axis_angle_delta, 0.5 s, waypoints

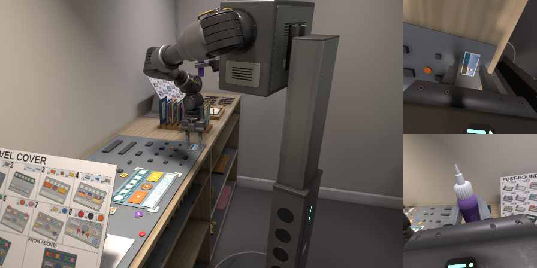R 556 -279 1215, 81 57 -14, 57 -82 0, 32. L 404 -44 890, 0 0 -100, -94 -35 0, 47. Base. Camera -383 982 1467, 54 -75 -38, -81 -59 0

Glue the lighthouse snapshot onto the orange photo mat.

right position: 0.0 0.0 0.0; gripper: 0.0
left position: 0.0 0.0 -1.0; rotation: -0.54 -0.83 0.14 0.2
base: 0.0 0.0 0.0
